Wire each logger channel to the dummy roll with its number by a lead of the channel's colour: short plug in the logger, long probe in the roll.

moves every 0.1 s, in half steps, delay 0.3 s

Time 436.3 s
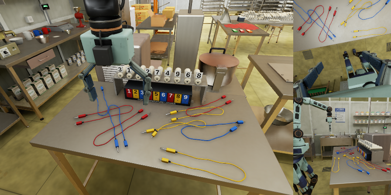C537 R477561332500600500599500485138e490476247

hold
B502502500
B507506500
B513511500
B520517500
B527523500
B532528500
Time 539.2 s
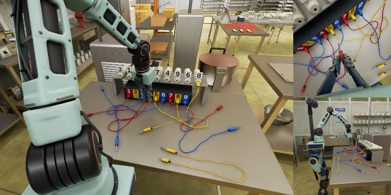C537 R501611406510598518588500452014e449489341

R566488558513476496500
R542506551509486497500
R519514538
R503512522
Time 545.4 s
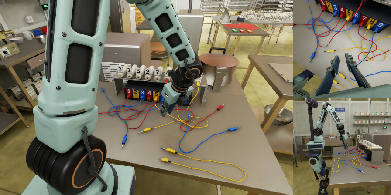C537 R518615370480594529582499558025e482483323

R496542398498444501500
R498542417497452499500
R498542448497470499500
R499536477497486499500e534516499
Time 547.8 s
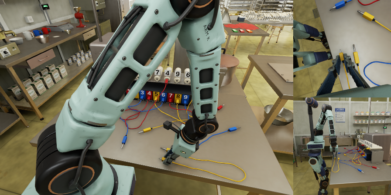C537 R516645337467594511531499595015e511498321

R500488500e492490490
R499468503e480476479
R491442518e463462470
R481432538e449458481
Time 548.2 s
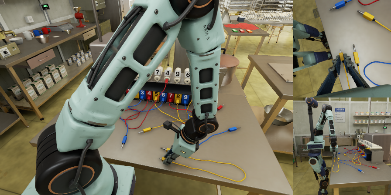C537 R516645337467594511531500595014e511497320

R469450567
R459478592500502500500
R455494601501508502500
R454494604503520501500
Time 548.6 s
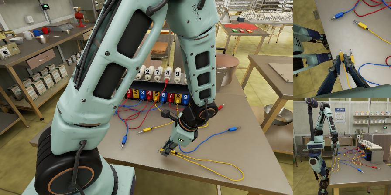C537 R514633343468594511531500595014e503491316

R456494603502540499500
R460494595502556499500
R464494588502570499500
R468494576503576501500
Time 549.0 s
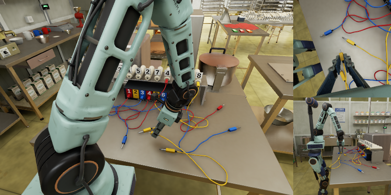C537 R503631367469594515545501589014e496490325

R473494570503578501500
R474496568502578499500
R473496570502578499500e444494529
R470496569502576499500e430496538
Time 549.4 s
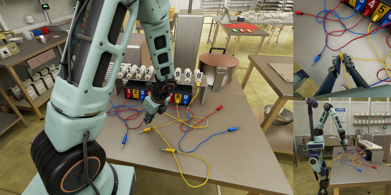C537 R496630385481594529585501553014e489488328

R472494568501562497500e427502541
R474496568501550497500e421508543
R473496570502542499500e410514546
R464496581502532499500e399524550
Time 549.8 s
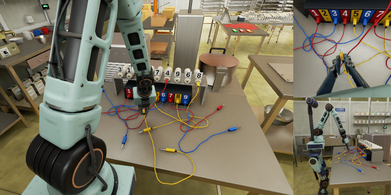C537 R491629398497594535600500507014e479487334

R456496597502522499500e393536552
R452498604e403546551
R453500600502504499500e425548546
R464520577e459546543
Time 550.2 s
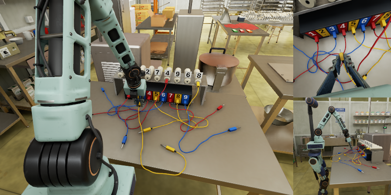C537 R483629417508593535598500478014e454493347

R479540551e488542542
R492546528e509532533
R499536509e518520522
R500520500e514508510
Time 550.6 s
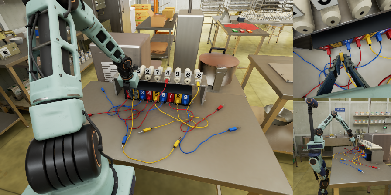C537 R476632433509594534597500476014e443501355

R501506497500500500500e507502502
hold
hold
R500500500
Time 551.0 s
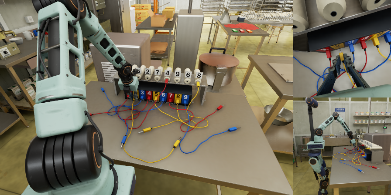C537 R475638436509593535597500476014e444506360

hold
hold
R499498504
R499498509498498501500
R499498511
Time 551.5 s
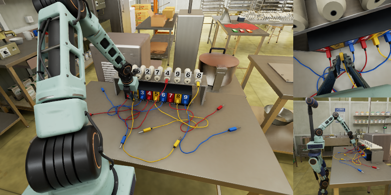C537 R475638436509593535597500476014e444506360

R502500512
R504500513
R503500516
R503500522502500499500
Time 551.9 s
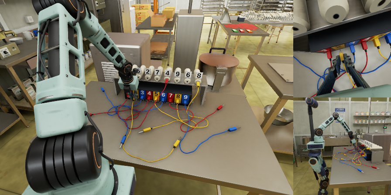C537 R475638438508594534597500477014e444507361

R504500526
R505498528504500499500
R507498534506500498500
R507498535508500499500
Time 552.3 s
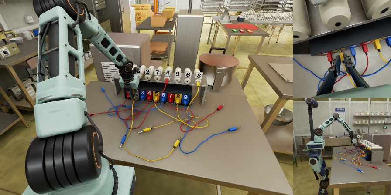C537 R476638440508594534597500477014e443510363

R508498537
R509498541
R509498539509500497500
R506498530509500497500
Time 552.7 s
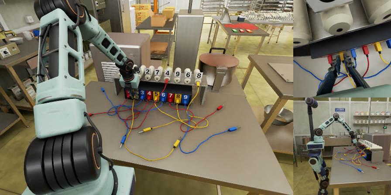C537 R476637441508594533597500477014e443511363

R503498516508500497500
R501500508506500498500
R498500501504500499500
R500500500
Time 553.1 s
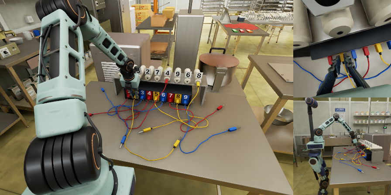C537 R477638442508594533597500477014e443511363

hold
hold
R500498500501500502511
hold
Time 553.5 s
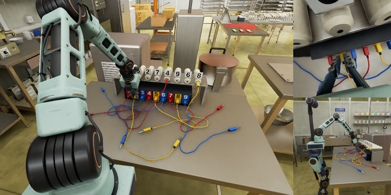C537 R477638442509593535597500477014e444510363

R499500498
hold
hold
R500500500
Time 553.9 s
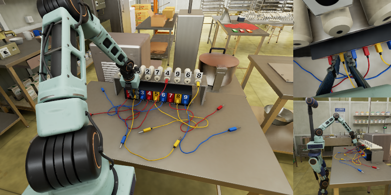C537 R477637442508593535597500477025e444509363

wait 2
R498482494
R492462488499498498500
R464452487499490498500
R432458493500482500500
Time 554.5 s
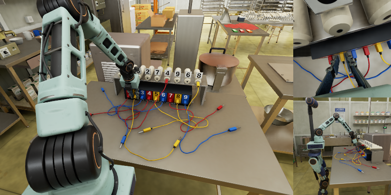C537 R476637442508593535597500477025e444508362

R403476500498472501500
R385494508498466501500e465498488
R378504513500462500500
R375506512500462500500
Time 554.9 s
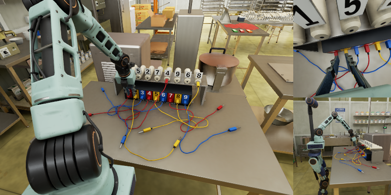C537 R469629440506593535599500484025e440503356

R377504511498462501500
R378504513498462501500
R383504515500464500500
R387506522500464500500e468528511
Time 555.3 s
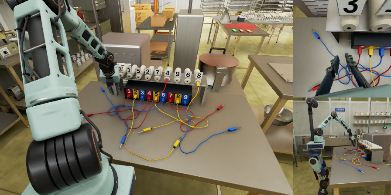C537 R440628442495594535599500515025e432504355

R408508547500468500500e475546527
R435510570499474503500e488560542
R476510586499484503500
R510508587501494502500
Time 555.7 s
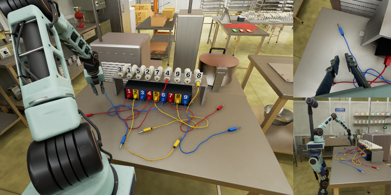C537 R418629446488594532593499538025e426508356

R526508586
R531508582503500501500
R526506565
R517504545
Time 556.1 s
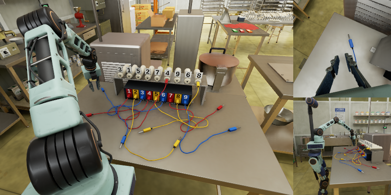C537 R411631465484594529587500550025e427526369

R508502523
hold
R501498502
hold
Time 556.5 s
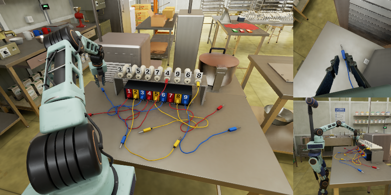C537 R416632477483594529587500550025e431536374

R500502500
R498518501
R498536501
R500550500
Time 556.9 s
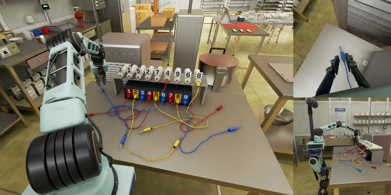C537 R417632478483594530587500550025e432537375

R500552500
R500540500
R500524500
R500510500
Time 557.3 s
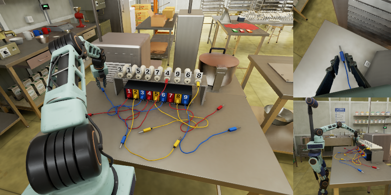C537 R416641478483594530587500550025e432542376

hold
hold
R500504500500500500475
hold
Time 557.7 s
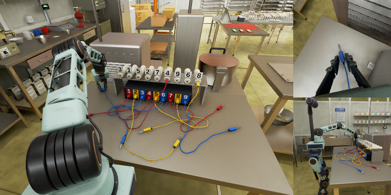C537 R416645478483594530587500550025e432544377

hold
hold
hold
hold
hold
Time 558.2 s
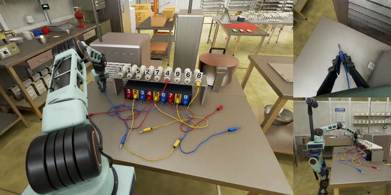C537 R416645478483594530587500550014e432544377

hold
R503484501
R503462501
R497430499501500502500
R496410493
R491402472e484422465
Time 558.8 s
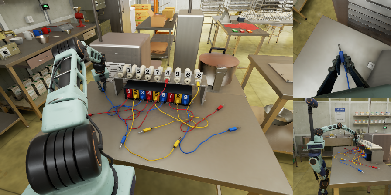C537 R417643478483594530587500550014e432542376

R482412447
R472440421
R471464404499502498500
R484476394500510500500
